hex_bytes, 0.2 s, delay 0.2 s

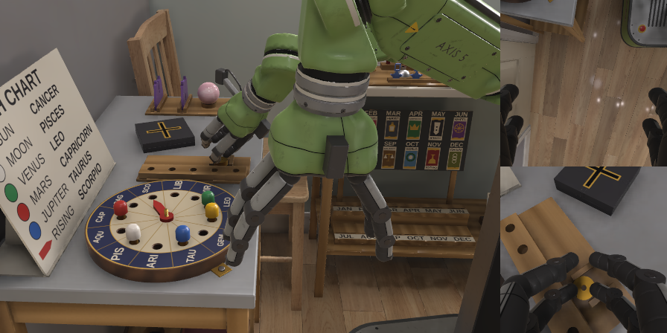R -64 429 874, -49 79 37, 61 0 79, 10, tips 18 -12 147, 18 14 147, -18 14 148, -18 -15 147. L 56 303 408, -6 100 5, 99 6 12, 126, tips 18 74 147, 18 -74 147, -18 -74 147, -18 74 147. Camera 474, 0 47 88, 100 0 0

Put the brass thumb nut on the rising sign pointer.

800800800800800800FFF8008178008007ED8008008177F88007F87F7800800800800800800000800800800800800800800800800800800800
